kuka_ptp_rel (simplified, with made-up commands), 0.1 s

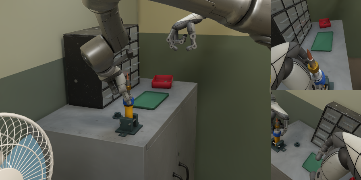R joints 69 66 -49 125 -104 69 -121, 492 -96 1139, -9 22 -97, 93 37 0, 16, tips 16 28 122, 18 74 124, 7 47 80, -11 43 71. L joints 100 69 -115 117 133 -19 -12, 553 170 1011, -30 -26 -92, -66 75 0, 19, tips 14 -25 134, 17 -74 135, 7 -47 78, -11 -44 69. Torso joints 779. Base. Camera -66 1000 1364, 55 -78 -30, -82 -57 -2

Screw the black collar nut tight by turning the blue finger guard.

R: PTP_REL {A1 -0.02, A2 -0.01, A3 -0.01, A4 -0.06, A5 0.01, A6 -0.02, A7 -0.06}
L: PTP_REL {A1 -4.62, A2 -1.35, A3 7.12, A4 -4.55, A5 2.09, A6 -9.54, A7 -8.12}
L: GRIP(3.2)
L: SET_middle({middle_x 0.0, middle_y -0.1, middle_z -1.0})
L: SET_ring({ring_x 0.0, ring_y -0.1, ring_z -2.3})
